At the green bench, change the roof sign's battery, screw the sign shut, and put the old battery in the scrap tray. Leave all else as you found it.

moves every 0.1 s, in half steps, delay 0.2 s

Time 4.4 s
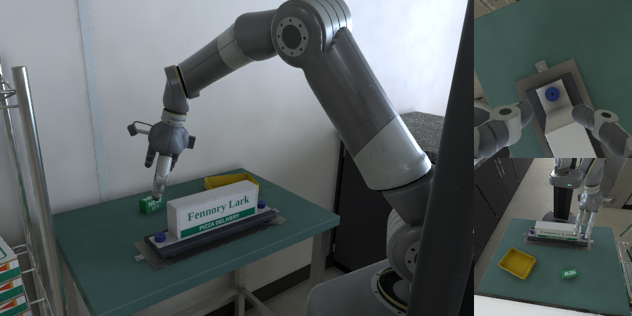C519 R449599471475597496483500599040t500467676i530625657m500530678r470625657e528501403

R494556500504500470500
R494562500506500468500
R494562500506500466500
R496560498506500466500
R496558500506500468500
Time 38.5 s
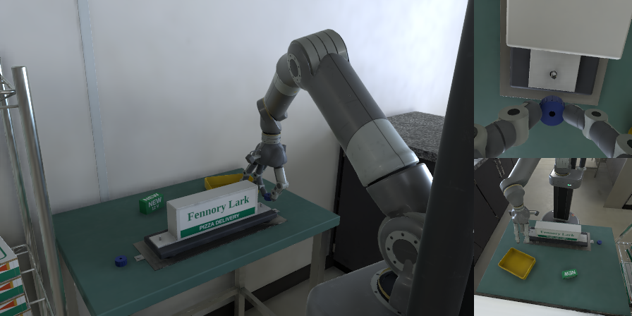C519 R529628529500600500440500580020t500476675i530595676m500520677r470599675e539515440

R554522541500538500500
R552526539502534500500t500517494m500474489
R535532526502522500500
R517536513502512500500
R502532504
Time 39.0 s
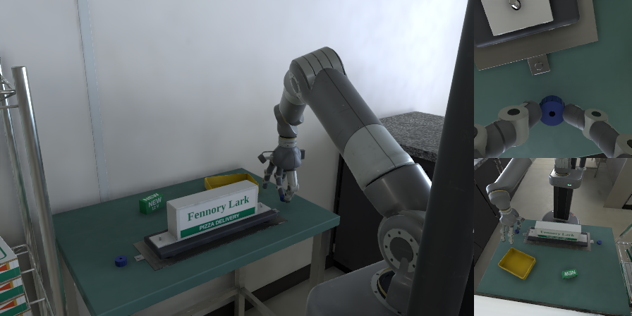C519 R543635540500600500470500595021t500476675i530595676m500520677r470599675e542524450

R500522500t500513495m500480492
Rt500504499m500493498
Rt500499500m500501500
R500502498t500498500m500502500
Rt500497500m500503500
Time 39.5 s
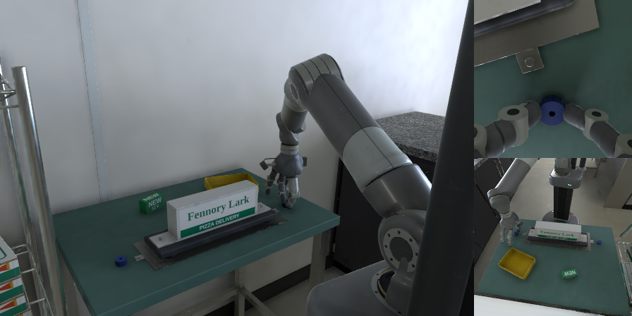C519 R544641541500600500473500596022t500475675i530595676m500521678r470599675e542528453

Rt500496500m500503500
Rt500492500i500514493m500508500r500512492
Rt500495500i500520489r500518488
Ri500520488m500505500r500519487
R500498500i500515489r500514489
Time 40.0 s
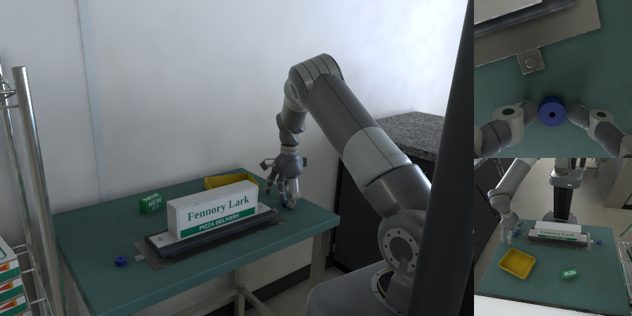C519 R544641541500600500473500596034t500469675i530602673m500527678r470605672e542528453

R500486500i500511491r500509493
R500472500
R500464500r500503498
R500468500i500502498
R500480500
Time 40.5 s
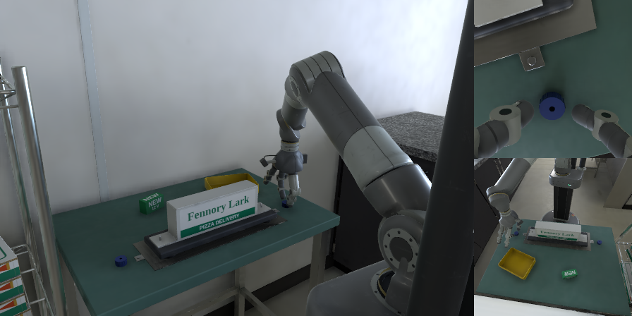C519 R544637541500600501473500596039t500468675i530623658m500530678r470624658e543527452

Rr500501499
hold
hold
Rt500497502i500499502m500503502r500500499
Rt500483506i500491508m500518505r500492506
Rt500461506i500478516m500538505r500482513
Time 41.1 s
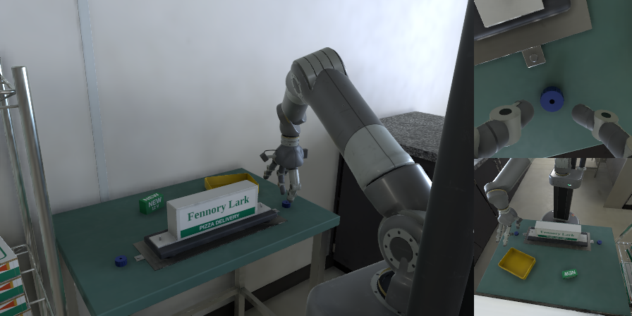C519 R544634541500600500473500596039t500468675i530624657m500530678r470623659e543525450

Rt500448500i500476516m500546500r500476514
Rt500458496i500476512m500542495
Ri500486506m500526495
Rt500484495i500492503r500494502
Ri500498501
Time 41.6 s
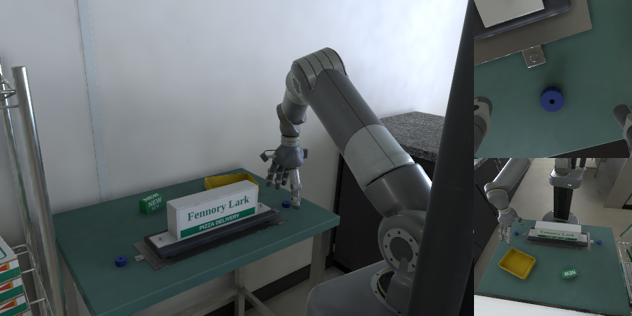C519 R544634541500600500473500596141t500418679i530595677m500582680r470595677e543525450

Rt500495498m500501499
R492496494498498504500t500507500i500491500m500492500r500490501
R479490485494496508500t500512500i500488500m500489500r500487500
R462480472493494514500t500511500i500489500m500489500e505484490
R444472459491492523500t500509499i500490499m500490499r500490499e509474483
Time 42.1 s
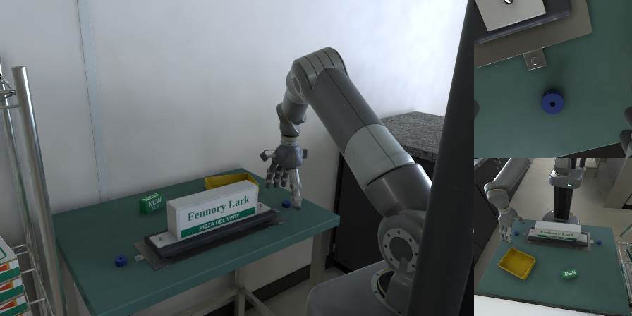C519 R543633540498600499472500596150t500412677i530585679m500585679r470585679e543524450

R431466448487490527500t500507499i500489499m500490499r500489499
R427466446486488529500t500507500i500489500m500490500r500488500
R425466446486486531500t500507500i500488500m500489500r500488500
R423464444486486531500t500507500i500488500m500488500r500487500
R425464444484488531500t500508500i500488500m500489500r500488500
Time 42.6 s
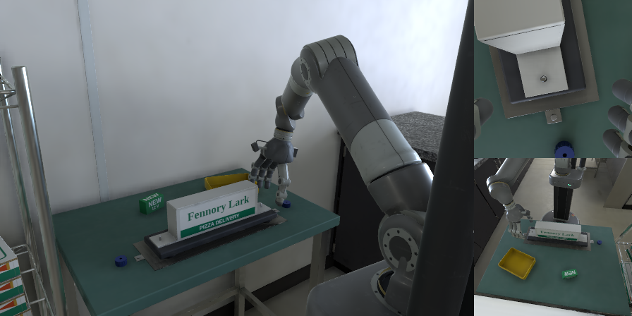C519 R526625528477597488463503593120t500425676i530568678m500568678r470567678e547518446

R423466444484488531500t500508499i500488500m500488500r500488500
R423466444486488531500t500509499i500495500m500495500r500495500
R423464444486488531500t500510500i500495500m500495500r500495500
R423466444484486531500t500510500i500497500m500496500
R423468444484486529500t500511500e498504504
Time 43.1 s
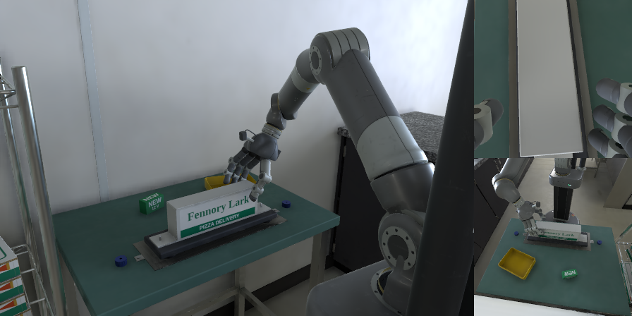C519 R504615511454584472451502587094t500436676i530553678m500554678r470552678e551513444

R433488452487488527500t500504500i500497500m500497500r500497500e494510506
R448520463491492521500i500499500m500499500r500499500
R471544482493496512500t500503500i500498500m500498500r500498500
R490546493t500511500i500495500m500495500r500495500
R500534498t500507500i500493500m500493500r500492500
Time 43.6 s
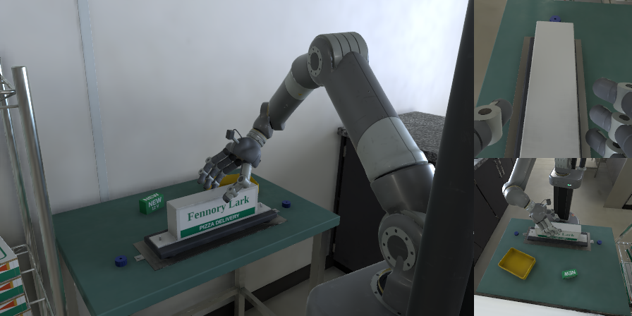C519 R486613498440568458442500582081t500445676i530549678m500550678r470549678e551515445

R502516500t500512500i500488500m500488500r500488500
Rt500512500i500489500m500489500r500490500
R500500500t500507499i500497500m500497500r500498500
Rt500502500i500497500m500497500r500498500
Rt500505499i500497500m500497500r500497500
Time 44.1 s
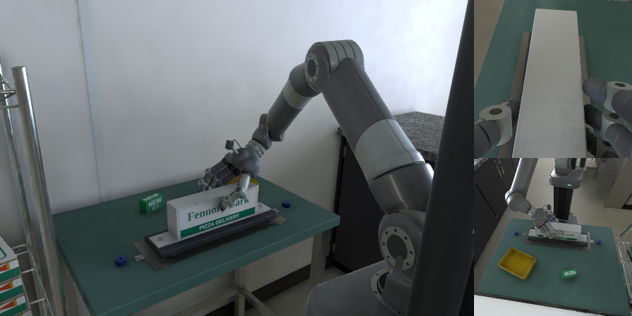C519 R486619498440567457442500581056t500458676i530537678m500538678r470537678e550519449

Rt500513498i500492499m500492499r500493499
Rt500520495i500489498m500490498r500490498
Rt500520495m500490498r500490498
Rt500521495i500488498m500489498r500489498
hold
R500488500
R500470500
R500448500
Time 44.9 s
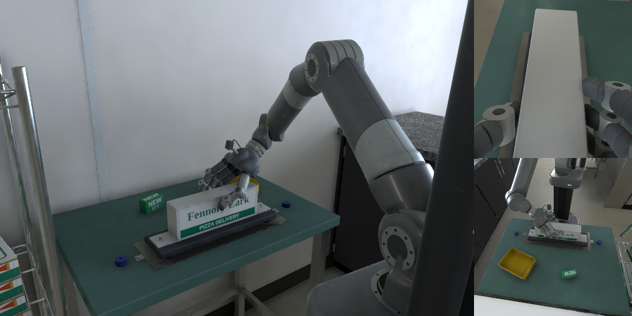C519 R486619498439567457442500581052t500460676i530536678m500536678r470536678e550519448

R502426500
R487426511
R462442532
R439470549
R427490560
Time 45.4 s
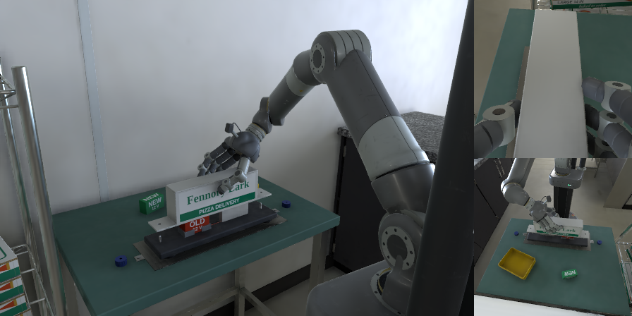C519 R485605499439567457442500582052t500460676i530536678m500536678r470536678e552514444

R429510560
R437532555
R454556541t500519495
R475574521
R492578508e487538515
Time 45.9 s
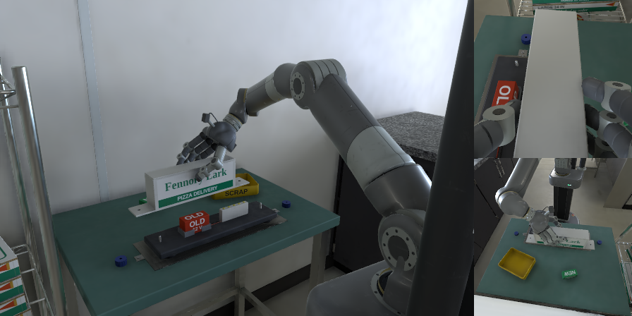C519 R467605514441567456441501581052t500460676i530536678m500536678r470536678e543532455

R500574502
R502560500
R502540500
R502520502
hold
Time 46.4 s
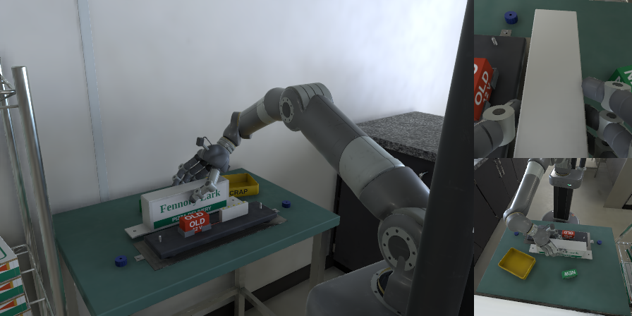C519 R463623516440567456442501581052t500460676i530536679m500536678r470536678e539544460

hold
R500500500t500515497i500491498m500492498r500492498
Rt500505499i500497499m500497499r500497499
Rt500499500i500501500m500501500r500501500
R500498498t500498500i500502500m500502500r500502500
R502486498t500497500i500503500m500503500r500503500
R502472500t500496500i500504500m500504500r500504500
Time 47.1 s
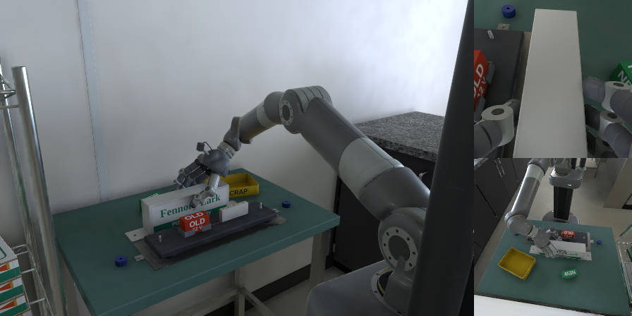C519 R463627517440567457442500581055t500459676i530537678m500537678r470537678e539545461

R500464500t500488500i500513500m500512500r500512500
R500468500t500490500
R500480500i500508500
Rt500497500
hold
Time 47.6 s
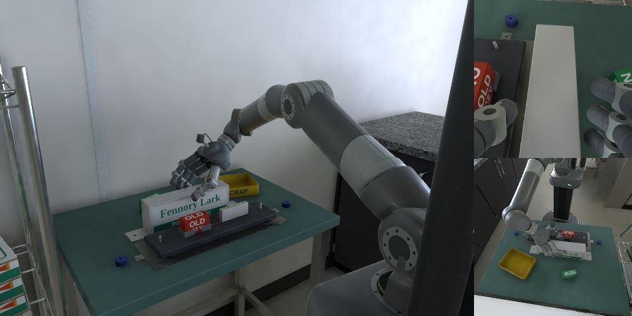C519 R463620516440567457442500581076t500449676i530549679m500548678r470548678e540541460

hold
Ri500501500m500501500r500501500
Rt500494502i500512501m500506501r500511501
Rt500481504i500528500m500519503r500532500
Rt500468502i500553492m500532501r500553492
Rt500470499i500558481m500533498r500555484
Rt500475496i500539483m500522497r500536485
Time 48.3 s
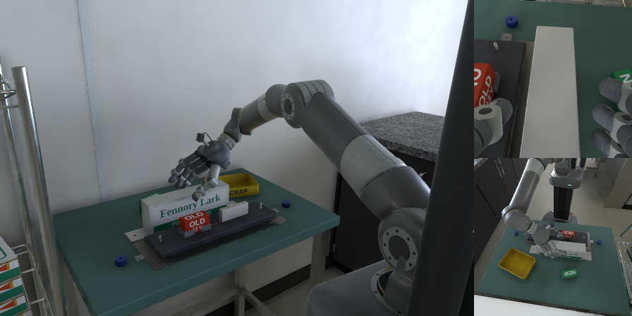C519 R463619516440567457442500581092t500441678i530562680m500557680r470562679e540541459

Rt500487497i500522486r500519488
Ri500511492r500513490
Ri500507494
hold
R502494496500506500500
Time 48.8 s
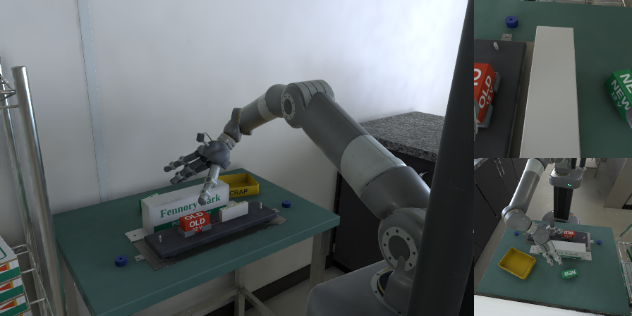C519 R463619516440567457442500581152t500408676i530622660m500590678r470619662e540541459

R503488490500512500500
R505480484500520500500i500503497
R507478480500526498500t500504500i500505496m500496500
R507478474500530496500t500512500m500488500
R508478472500534496500
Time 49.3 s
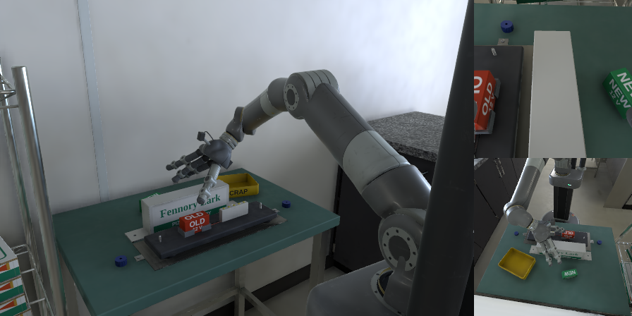C519 R464617515436567462449500586152t500407676i530620661m500590678r470625657e541533456

R510484471500536498500t500510499m500490499
R510488469500536498500t500508499m500490499e503436436
R508494472500536496500t500507500m500489500
R506496470500536496500t500506500m500488500
R508498472500536498500t500507499m500487500
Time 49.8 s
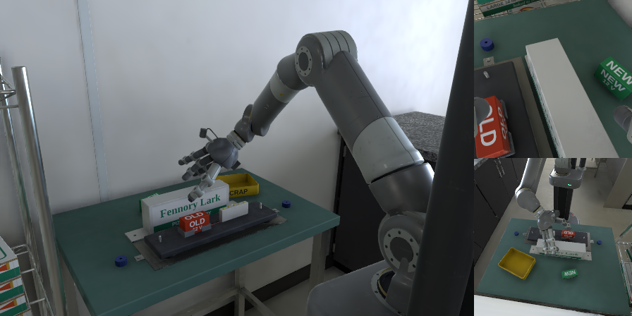C519 R466613508428568484480501598129t500422676i530623659m500574678r470625657e544513440

R508500472500534498500t500507499m500495500
R508500472500534496500t500508499m500495500
R506500470500536496500t500508500m500497500
R506500470500536498500t500509500
R506500470500536498500t500505501i500500499m500487500r500498501
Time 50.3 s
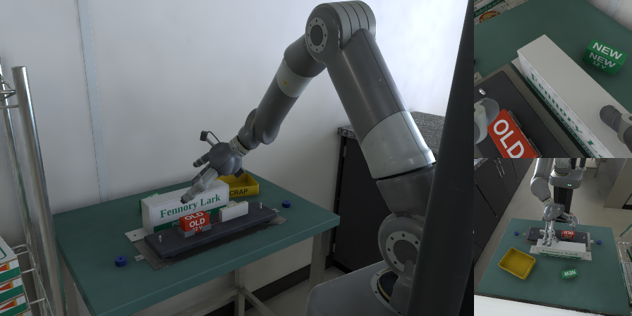C519 R468612500429570509514502599106t500432676i530623658m500561678r470625657e546501424

R506500472500536498500t500501500i500502498m500499500r500499500
R506500470500536496500t500502500i500502498r500501499
R504500470500536496500i500503497
R504502472498534498500i500505496e492486454
R505506474498532498500e482492455
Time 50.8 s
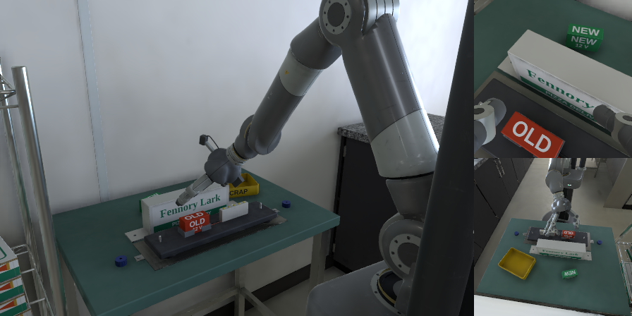C519 R471612493438571532547502588094t500438676i530621660m500555678r470624657e549493410

R503506478500528498500t500501500i500504496e478496455
R505508480500526496500i500501499
R505508482500522498500
R501506484500520498500
R501506488500520498500
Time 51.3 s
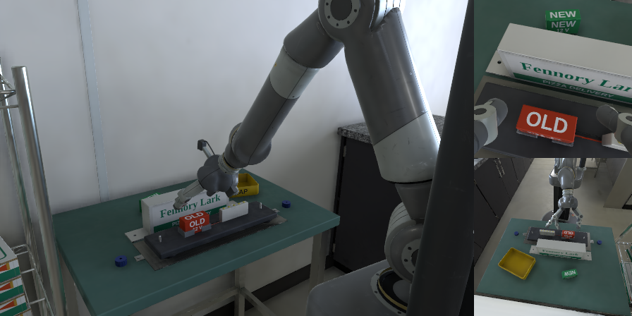C519 R472614486451573548571501571094t500440676i530625656m500557678r470625656e545491398

R501506490500516498500
R502504492502510500500
R502500498502506500500
hold
hold
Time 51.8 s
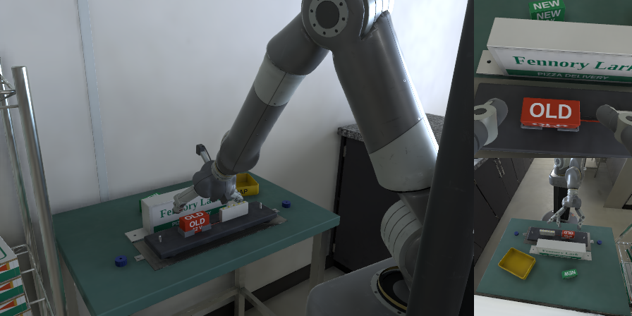C519 R473615483459573555581501559094t500440676i530625657m500557678r470625656e536493387

hold
R496516504
R493532510
R489544515e444530505
R491546511e438536499
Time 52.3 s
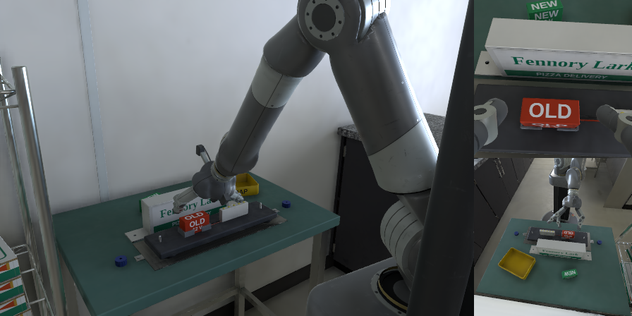C519 R473616483460573556581500558094t500440676i530625657m500557678r470625656e534494386

R494540506e448532497
R496530504t500504500m500496500
R500516502t500512500m500489500
Rt500508500i500497502m500488500r500497503
R500500500t500501500i500499500m500498500r500499500
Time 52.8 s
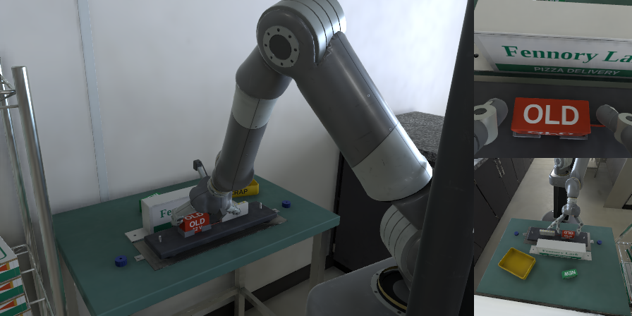C519 R471627486460573555581500558093t500440676i530625657m500557678r470625656e521502387

Rt500502500m500495500
Rt500516498i500497503m500477496r500498502
Rt500529495m500458489r500497503
Rt500532493i500493506m500454485r500494505
Rt500526495i500492506m500461489r500491507
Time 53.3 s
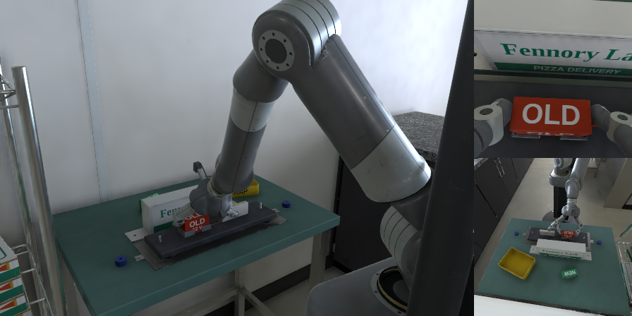C519 R471628486460573555581500558075t500448676i530623658m500546678r470620661e520503387

Rt500523496i500492506m500467492r500491507
Rt500517498i500492505m500475495r500493505
Rt500514499i500492505m500480497
Rt500511499i500492505m500483498
Rt500510499i500492505m500484498
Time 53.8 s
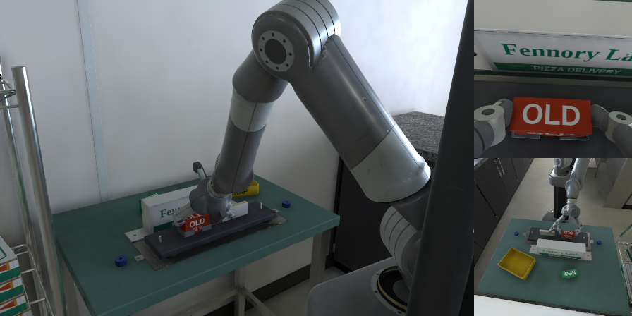C519 R471628486460573556581500558073t500449676i530612666m500546678r470610669e520503387

R502498500i500492505r500501499
Ri500491504
Rt500512499i500492504m500483497
hold
Rm500482497
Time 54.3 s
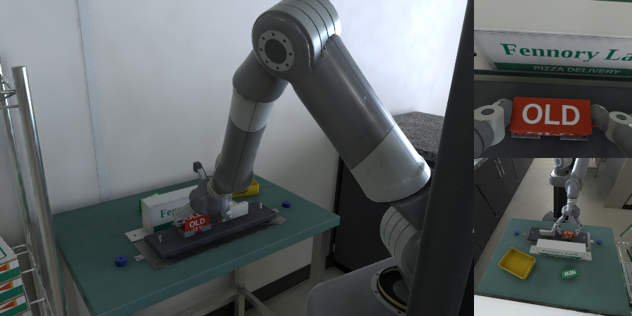C519 R471628486460573556581500558074t500448676i530600674m500546678r470604673e520503387

R502496498
R502492498
R500486500
R500482500
R500478500
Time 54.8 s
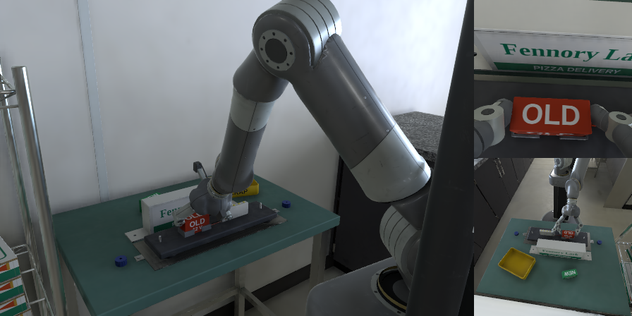C519 R471628486460573555581500558074t500448676i530595676m500546678r470603673e520502387

R502478498
R502478498
R502474500
R500474500
R500480500
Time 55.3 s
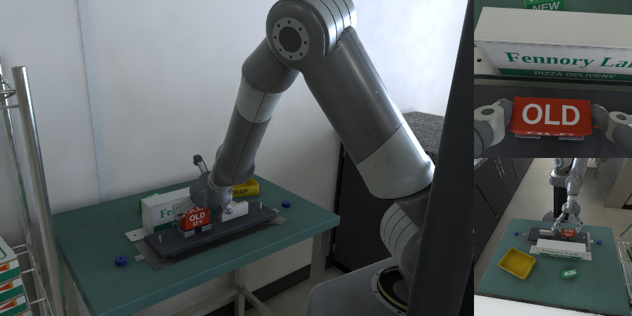C519 R471623486460573555581500558074t500448676i530595676m500546678r470603673e525499387

R500488500
R500496500
hold
hold
hold
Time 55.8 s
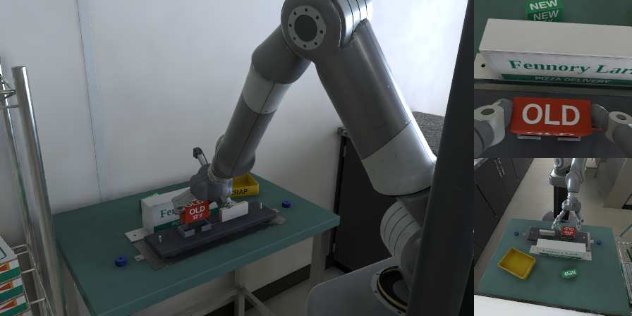C519 R471618486460573555581500558074t500448676i530595676m500546678r470603673e530496387

hold
R505490514
R512482531
R519476547
R521472553500498500500e541488548
R519472551e541490546
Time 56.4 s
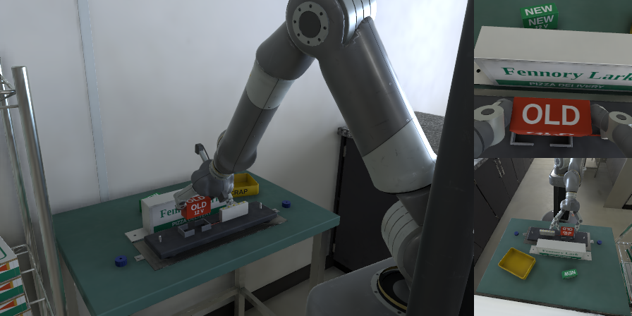C519 R472616491460573555581500558074t500448676i530595676m500546678r470603673e532495390

R516480541e532494536
R512486529e525498527
R507488526e523498525
R509488526e523498527
R509488526e525498527
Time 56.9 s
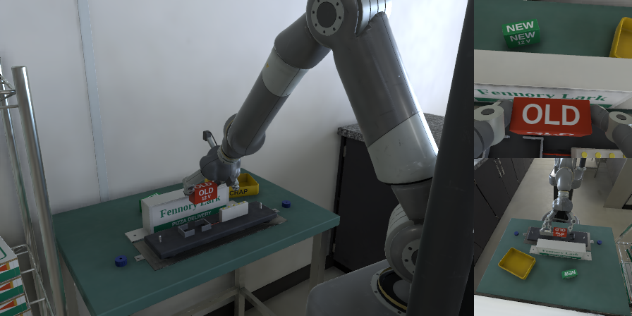C519 R476611502460573555581500559074t500448676i530595676m500546678r470603673e541493401

R509488526e525500525
R512486533e509502518
R519484551e489508513
R521484561500498500500e479512513
R526486573
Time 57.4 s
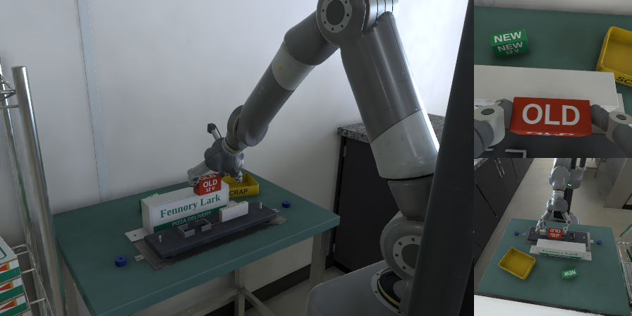C519 R479607511460573555581500559074t500448676i530595676m500546678r470603673e546493407

R531486586
R535494594
R535502594
R533510592502498502500
R533514592
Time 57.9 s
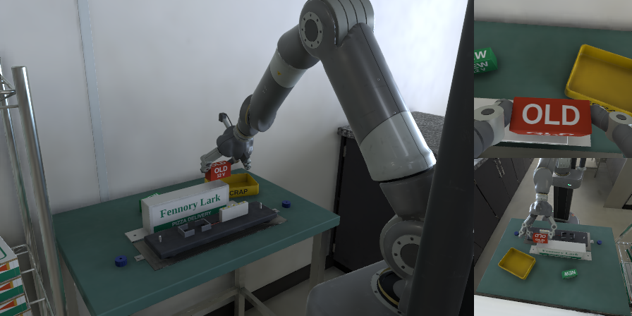C519 R487605533460574554580500559074t500448676i530595676m500546678r470603673e541498416

R533520590
R531524586
R530528582
R528530577502498500500
R524528565
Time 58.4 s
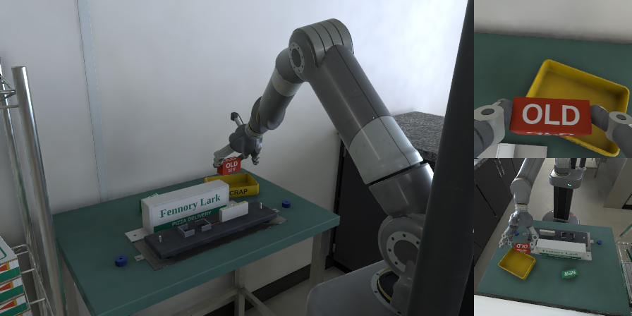C519 R496611558459573554580500560074t500448676i530595676m500546678r470603673e539510434

R517522549
R509512528
R505502510
hold
hold
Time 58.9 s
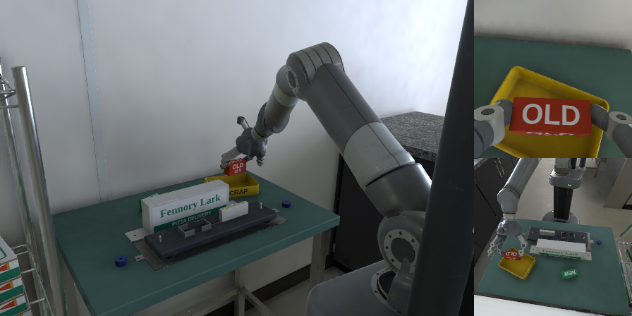C519 R501617571458573554579500561074t500448676i530595676m500546678r470603673e540522446

hold
hold
R494514500
R490530503
R490546505
R494552504
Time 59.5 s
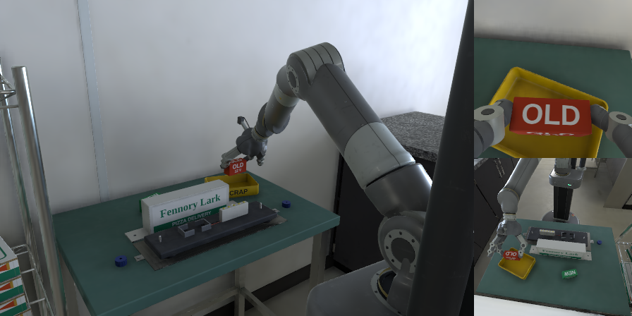C519 R500618571458573554579500561074t500448676i530595676m500546678r470603673e540522447

R496554500e495528518
R500550498e497524516
R500536498e501516514
R502522500t500509499m500487498r500504498e503510510
R500510500498500500500t500503500m500496500r500501499e502506506
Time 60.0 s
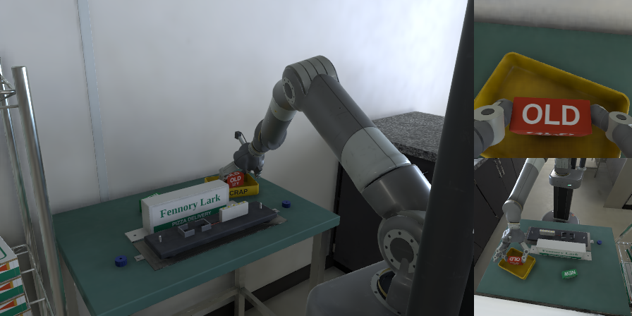C519 R498632572458573554579500561074t500448676i530595676m500546678r470603673e539529452

Rt500499500m500501500r500499500e500502502
Rt500498500m500502500r500499501
Rt500496500m500503500
Rt500496500m500504500
Rt500491500i500515492m500510500r500510493
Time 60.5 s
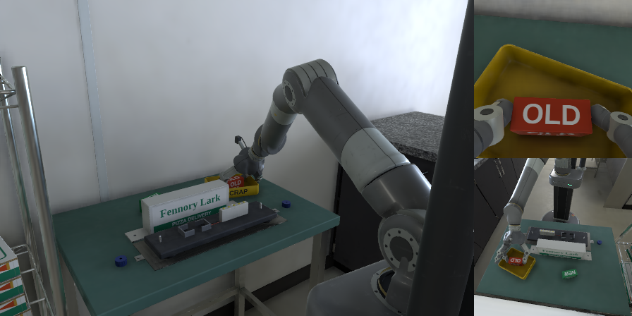C519 R498635572458573554579500561078t500447676i530595676m500548678r470603673e539530453

Rt500495500i500520489m500508500r500511493
Ri500520488r500516488
Ri500515489r500513490
Ri500511491
Rr500505496
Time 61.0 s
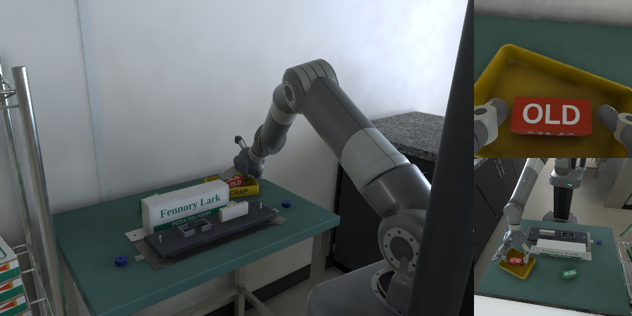C519 R499635572458573554579500561093t500440676i530613667m500557678r470615666e539530453

Rr500503497
Ri500502498r500502498
Rr500502498
R500498500i500501499r500504496
R500482500
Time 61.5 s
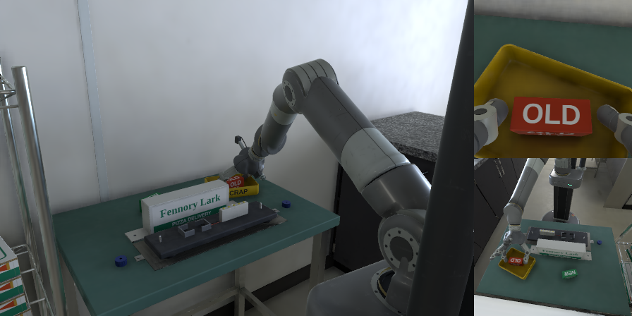C519 R499635572458573554579500561094t500440676i530624658m500558678r470621660e539530453

R498462498t500499500m500501500
R481444489500498500500r500503497
R461438476500496498500
R438458461498492496500
R419482452496490496500
